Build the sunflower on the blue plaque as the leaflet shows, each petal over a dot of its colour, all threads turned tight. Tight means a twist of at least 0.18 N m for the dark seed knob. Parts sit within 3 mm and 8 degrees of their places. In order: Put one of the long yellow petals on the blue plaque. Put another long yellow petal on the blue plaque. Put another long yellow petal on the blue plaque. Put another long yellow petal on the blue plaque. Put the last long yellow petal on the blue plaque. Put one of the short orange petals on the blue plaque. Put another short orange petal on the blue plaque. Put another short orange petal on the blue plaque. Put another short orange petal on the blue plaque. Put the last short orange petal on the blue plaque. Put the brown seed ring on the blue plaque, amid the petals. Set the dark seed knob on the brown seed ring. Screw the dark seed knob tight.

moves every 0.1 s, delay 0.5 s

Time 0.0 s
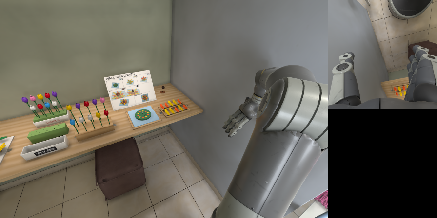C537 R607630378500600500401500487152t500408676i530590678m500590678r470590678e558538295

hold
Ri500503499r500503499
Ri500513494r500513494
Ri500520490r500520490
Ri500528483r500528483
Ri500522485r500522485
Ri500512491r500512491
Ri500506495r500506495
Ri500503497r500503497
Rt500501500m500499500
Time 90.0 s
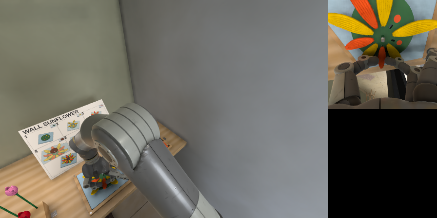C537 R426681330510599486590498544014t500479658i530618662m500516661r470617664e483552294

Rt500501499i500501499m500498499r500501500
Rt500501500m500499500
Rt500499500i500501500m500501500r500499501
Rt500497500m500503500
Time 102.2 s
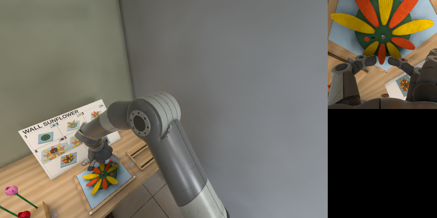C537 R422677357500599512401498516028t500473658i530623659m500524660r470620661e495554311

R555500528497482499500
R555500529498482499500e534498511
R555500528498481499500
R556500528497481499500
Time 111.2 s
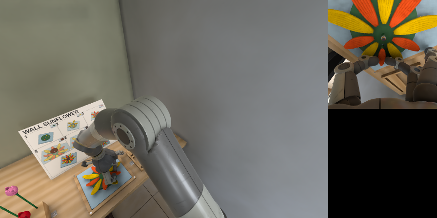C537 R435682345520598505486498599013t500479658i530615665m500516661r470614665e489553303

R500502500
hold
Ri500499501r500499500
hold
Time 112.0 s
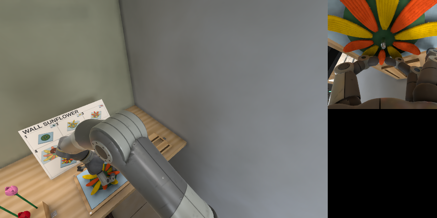C537 R434681345545589508485499599013t500479658i530618663m500516661r470616664e475563302

Rt500496500m500504500
Rt500498500i500502498m500505500r500502498
Ri500504497r500505496
Ri500505496m500502499r500506495
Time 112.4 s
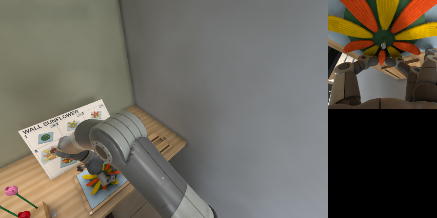C537 R434681345545589508485499599013t500479658i530616664m500516661r470616664e475563302

Ri500504496m500500499r500506495
Ri500502498
Ri500502498
R500498500i500505496
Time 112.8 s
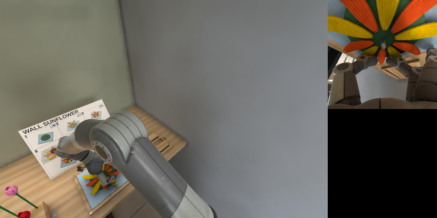C537 R433681345545589508485499599020t500476658i530618662m500520661r470617663e475563302

R500495500r500501499
R500491500i500503497
R501488500
R500486500
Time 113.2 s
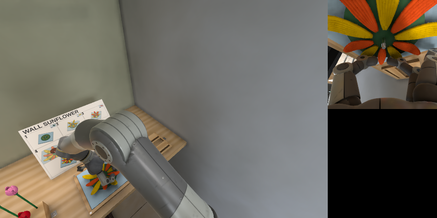C537 R433681345545589508485499599021t500476658i530621661m500521660r470623658e475563302

R500486500
R500491500
hold
R500500500
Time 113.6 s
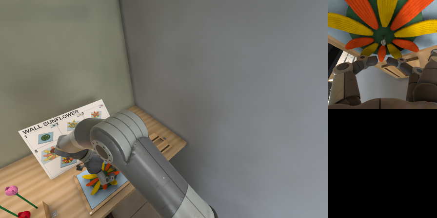C537 R433678345544589508485499599021t500476658i530625657m500521660r470624657e476562302

hold
Rt500498500m500502500
R500500500498496500500
R500499500495489501500m500502500
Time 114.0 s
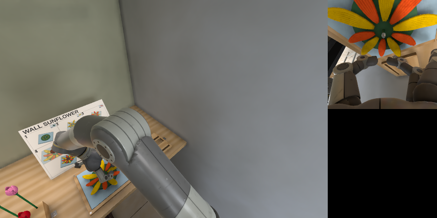C537 R433674345544589508485498599021t500476658i530625657m500521660r470624657e477560301

R501498500489478502500
R501498500484468503500
R500498500482460503500
R500497500481456504500
R500497499482455504500
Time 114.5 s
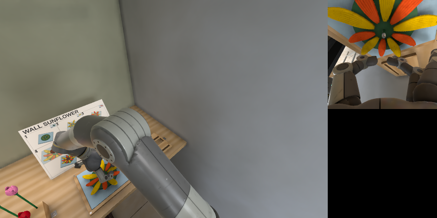C537 R433674345544589508482500598023t500475658i530625657m500522660r470624657e477560301

R500499499483454504500i500499501
R500498500484454504500
R500498499485453504500
R500498500487453504500
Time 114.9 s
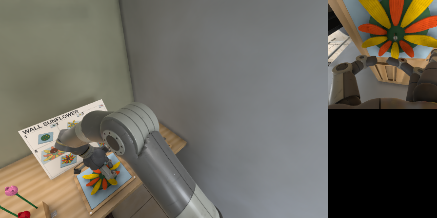C537 R433673345537592508440518578025t500475658i530625656m500523660r470624657e483557303

R501499500489453505500
R500499500490453505500
R500499500491453505500
R500500500492453506500
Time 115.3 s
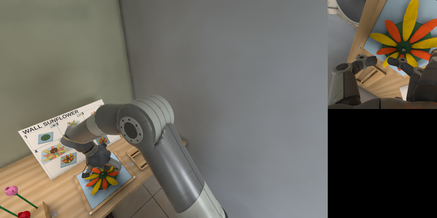C537 R433672345527596505404526515025t500475658i530625656m500523660r470625657e492553307

R501500500493452506500
R500500500495454506500e521501513
R500500500496457506500
R500499500498467505500
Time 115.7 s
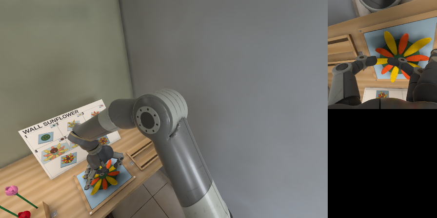C537 R433672344516599504419515443025t500474658i530625657m500523660r470625657e499551311

R500499500499479503500
R500500499499489502500
R500501500
R501501500500500500500
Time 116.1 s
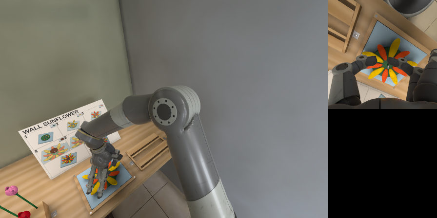C537 R432672344506600501478503403025t500474658i530625657m500523660r470625657e508551316

R500500500
hold
hold
hold
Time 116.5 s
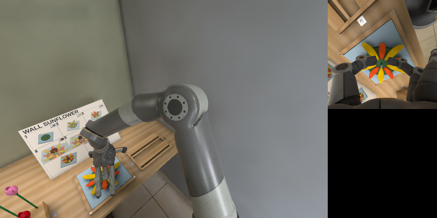C537 R432671344500600500514500401025t500474658i530625657m500523660r470625657e513551318

hold
R501500500 B500500501
R501500499 B501500502
R501500498 B503500503
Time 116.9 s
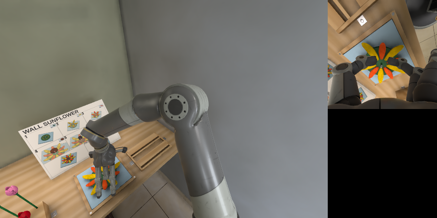C537 R432671344500600500515500401025t500474658i530625657m500523660r470625657e513552319

R502500497500501500500 B504500505
R503500497 B505500506
R504499496 B506500507
R505500497500501500500 B508500509
R506500497500502500500 B509500510
R506500496 B509500511
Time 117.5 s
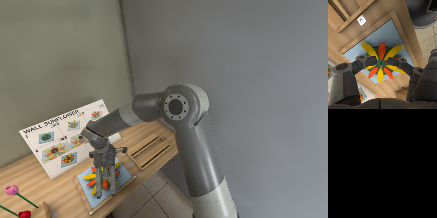C537 R432671344500600500514500401025t500474658i530625657m500523660r470625657e513551319

R507500496500502500500 B510500512
R509500496 B511500513
R510500496500502500500 B512500514
R510500495500503500500 B513500515
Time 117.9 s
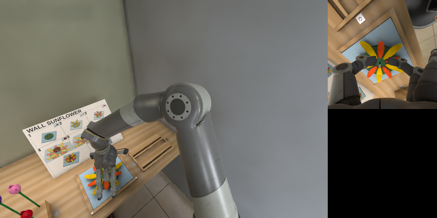C537 R434672342500600500513500401025t500474658i530625657m500523660r470625657e514550317

R510500495500503500500 B514500516
R511500496500503500500 B515500517
R512500495500503500500 B515500518
R513499494500503500500 B515500518
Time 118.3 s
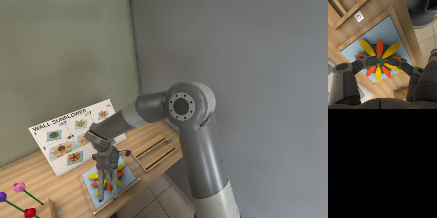C537 R437672341500600500510500401025t500474658i530625657m500523660r470625657e516548315

R513499494500503499500 B516500518
R514500494499503499500 B516500519
R513500495499503500500 B516500520
R514500494500503500500 B517500520
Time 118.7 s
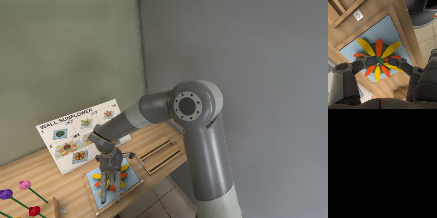C537 R442672339500600500505500400025t500474658i530625657m500523660r470625657e519546312

R514500494500504500500 B517500520
R514500495500504500500 B517500520
R514500494500504500500 B517500519
R514500494500504500500 B516500519
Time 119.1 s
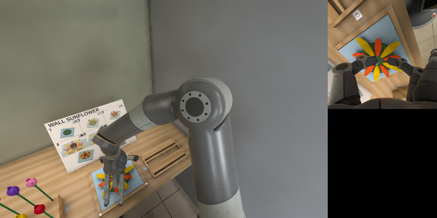C537 R448672336500600500501500400025t500474658i530625657m500523660r470625657e522543308

R513500495499503500500 B516500519
R513499494500503500500 B516500519
R513500494500504500500 B515500518
R513500494500504499500 B515500518
